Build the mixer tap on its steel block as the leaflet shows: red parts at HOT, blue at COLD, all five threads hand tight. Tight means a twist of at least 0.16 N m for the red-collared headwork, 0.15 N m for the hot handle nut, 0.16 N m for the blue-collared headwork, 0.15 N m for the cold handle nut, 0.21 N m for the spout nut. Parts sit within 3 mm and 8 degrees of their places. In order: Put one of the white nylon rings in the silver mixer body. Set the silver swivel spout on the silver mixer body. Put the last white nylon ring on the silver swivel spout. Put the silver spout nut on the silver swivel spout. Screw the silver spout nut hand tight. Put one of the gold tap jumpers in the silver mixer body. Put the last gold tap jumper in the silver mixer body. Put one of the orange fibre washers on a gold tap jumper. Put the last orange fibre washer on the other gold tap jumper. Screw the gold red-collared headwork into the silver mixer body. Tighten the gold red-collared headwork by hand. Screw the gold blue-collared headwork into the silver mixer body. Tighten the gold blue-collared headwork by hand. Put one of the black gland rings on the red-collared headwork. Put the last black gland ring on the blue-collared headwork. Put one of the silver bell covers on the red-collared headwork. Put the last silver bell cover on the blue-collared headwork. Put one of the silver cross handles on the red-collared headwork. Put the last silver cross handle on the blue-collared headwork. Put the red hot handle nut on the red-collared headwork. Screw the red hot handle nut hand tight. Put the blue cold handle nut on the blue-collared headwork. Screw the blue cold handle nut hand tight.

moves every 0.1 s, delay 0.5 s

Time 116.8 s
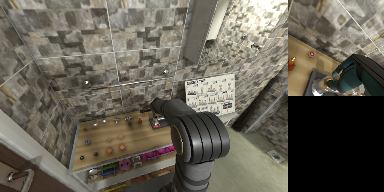C539 R516637375501600504515496599005t513526604i513552605m505537562e527550282

R432504493499486501500
R432505493500486500500
R432505492500486500500
R431505492500486500500
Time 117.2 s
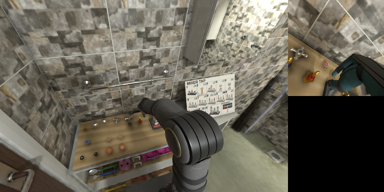C539 R497637373501600503502497600004t513527604i513552605m505537562e524550283

R431504492499486501500
R431504493499486501500
R432504493499487501500
R432505493499486501500
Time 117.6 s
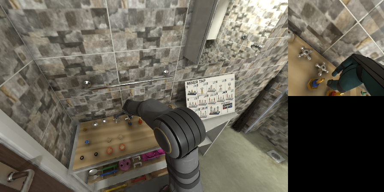C539 R475638371501600502487498599004t513527604i513552605m505537562e518552288

R432505493500486500500
R432505493500486500500
R433505493500487500500i500501500
R434505492499487501500
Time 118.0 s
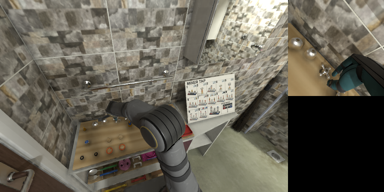C539 R452640369500600501471499596004t513527604i513552605m505537562e510557293

R437505493499487501500
R443505494500488501500
R452506495500491501500
R464507496500494501500
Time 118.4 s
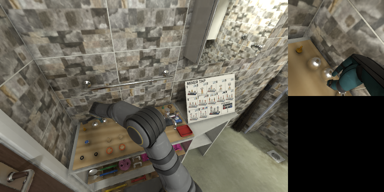C539 R426642366501600501455500589005t513527604i513552605m505537562e500565299

R475508498
R486506499
hold
hold
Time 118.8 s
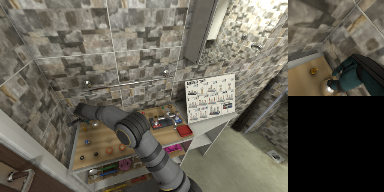C539 R409643364501600500445501583005t513527604i513552605m505537562e491577304

hold
hold
R501505500
R502510499500499500500
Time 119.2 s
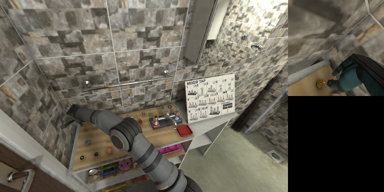C539 R403646363500600500443501582005t513527604i513552605m505537562e486583305

R503517499
R503519499
R502518499
R501514499
R501509500
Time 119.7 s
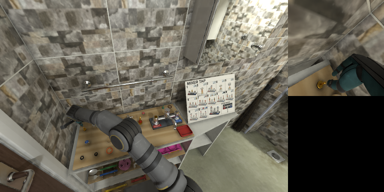C539 R403648363500600500442500582005t513527604i513552605m505537562e486583305

hold
hold
hold
R501499500
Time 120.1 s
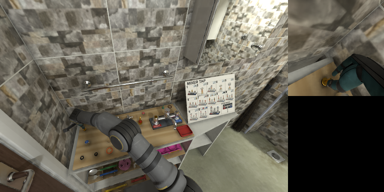C539 R403654363500600500442500581005t513527604i513552605m505537562e486585305

hold
Rt500505500i500496500
hold
R501499500i500496500
Rt500503499i500497499
Rt501505498i501495498m500500497
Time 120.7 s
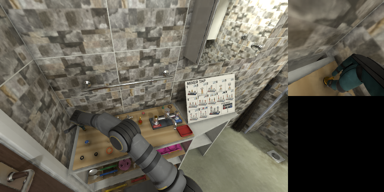C539 R403654363500600500442500581005t513527604i513552605m505537562e486585305

hold
hold
Rt500504499m500500497
hold
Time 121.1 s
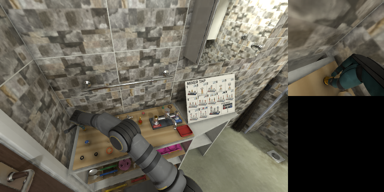C539 R403654363500600500442500581000t513531604i513548605m505537562e486585305

Rm500500497
hold
hold
hold
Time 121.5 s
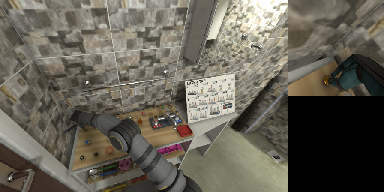C539 R403654363500600500442500581000t513532604i514547604m505537559e486585305

hold
hold
hold
R501496500
R501490500
